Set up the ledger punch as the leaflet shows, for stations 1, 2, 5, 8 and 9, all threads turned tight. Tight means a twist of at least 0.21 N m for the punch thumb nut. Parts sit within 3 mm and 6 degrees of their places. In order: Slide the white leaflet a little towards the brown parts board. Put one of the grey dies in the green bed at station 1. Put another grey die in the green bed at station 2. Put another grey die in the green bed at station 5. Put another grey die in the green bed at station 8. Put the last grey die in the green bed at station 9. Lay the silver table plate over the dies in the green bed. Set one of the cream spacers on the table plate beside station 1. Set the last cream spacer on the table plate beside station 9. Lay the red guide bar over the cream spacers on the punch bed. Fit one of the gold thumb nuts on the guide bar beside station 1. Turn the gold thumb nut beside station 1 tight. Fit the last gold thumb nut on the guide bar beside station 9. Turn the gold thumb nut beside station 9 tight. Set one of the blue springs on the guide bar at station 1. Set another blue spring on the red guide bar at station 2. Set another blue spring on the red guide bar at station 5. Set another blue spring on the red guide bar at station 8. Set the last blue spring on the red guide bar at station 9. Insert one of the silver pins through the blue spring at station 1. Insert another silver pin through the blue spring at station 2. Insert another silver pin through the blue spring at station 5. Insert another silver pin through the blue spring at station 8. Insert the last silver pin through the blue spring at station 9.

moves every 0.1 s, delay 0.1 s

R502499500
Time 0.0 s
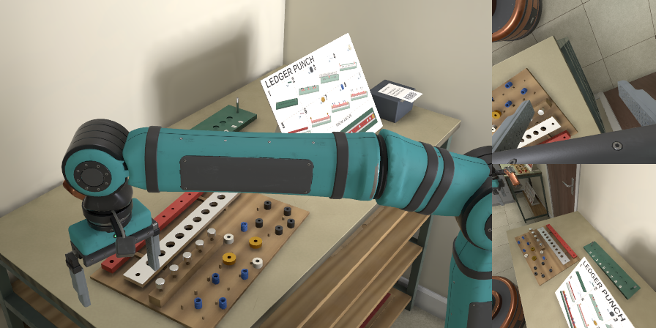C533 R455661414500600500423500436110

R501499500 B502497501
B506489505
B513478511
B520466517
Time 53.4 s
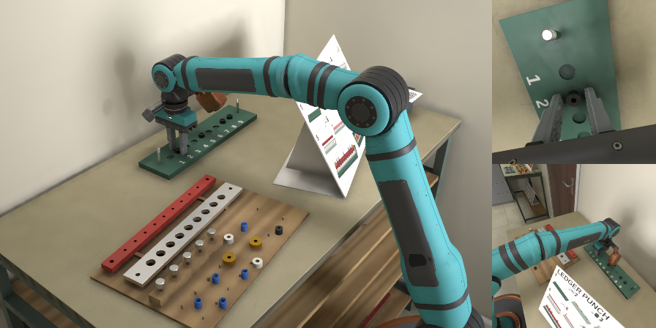C533 R456712592500600500418500557030

R501497499
R501491499
R502481497500499500500
R509468489500495500500
R519459476500490500500
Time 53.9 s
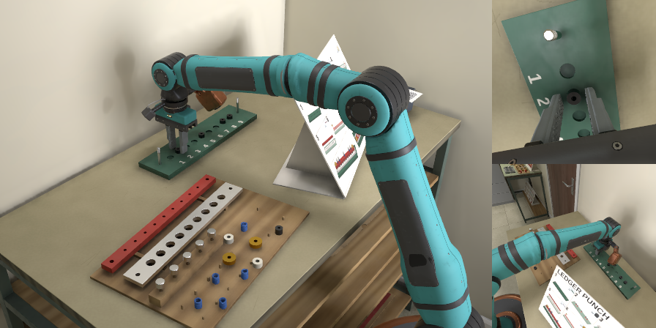C533 R456710592500600500418500557030

R532459460500480500500
R542464447500471500500
R547475440500463500500
R549482439500459500500
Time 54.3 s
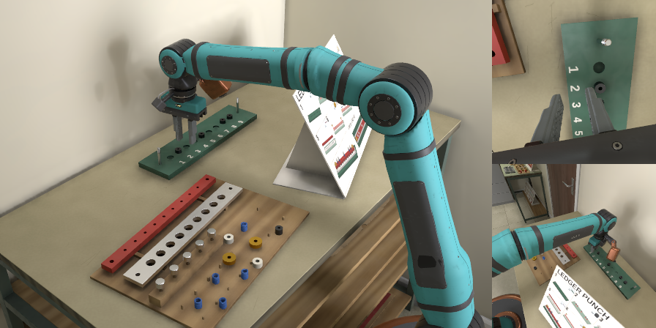C533 R464697581500600500408500540030

R548488441500456500500
R546491443500456500500
R545494444500456500500
R544497445500456500500
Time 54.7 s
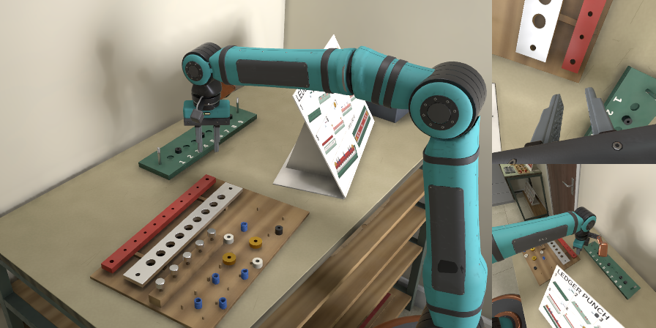C533 R481692560500600500401500490030

R545499445499456500500
R545501444499456500500
R547504442499457500500
R548507440500457500500
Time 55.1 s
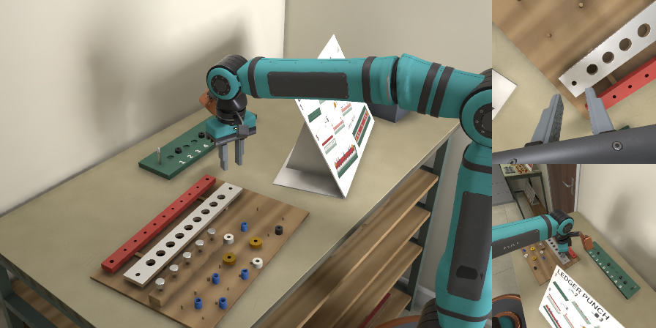C533 R496692541500600500420500440030

R549513439500459500500
R548518440500463500500
R542524448499472500500
R534527458499482500500
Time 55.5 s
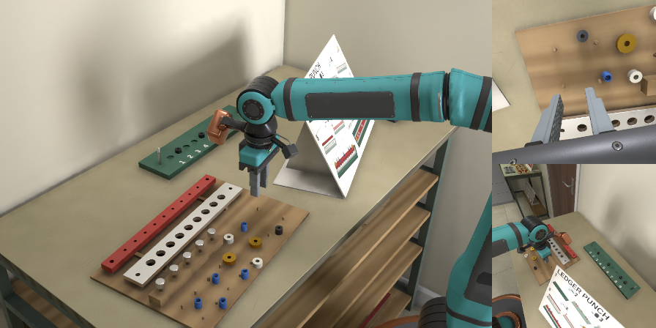C533 R513696520500600501458501409030

R521526474499491500500
R511522485
R505513494
R502506498
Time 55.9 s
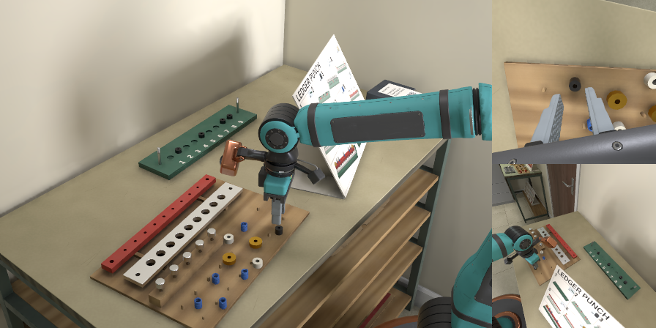C533 R522705509500600501475501403030

hold
hold
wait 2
R501504500
R501509500
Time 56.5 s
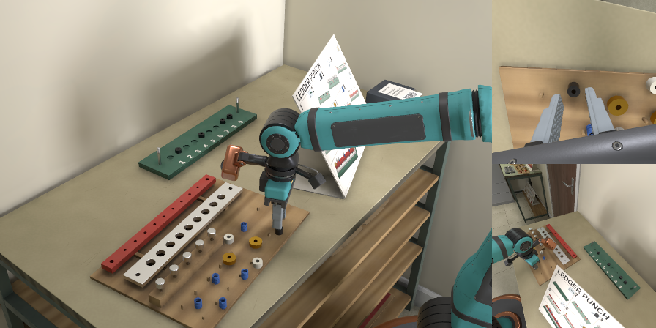C533 R522707508500600500474500403030

R501514500
R500513500
R500510500500500500500
R500506499
